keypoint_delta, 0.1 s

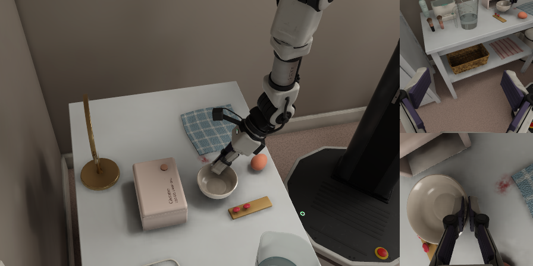R 91 861 659, -54 83 -17, 7 24 97, 6. L 733 680 319, -93 35 5, 11 13 99, 96. Camera 912, 4 75 66, 100 -5 0

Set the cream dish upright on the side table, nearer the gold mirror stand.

R500478500501501506500499495 L500500500500500500501500500
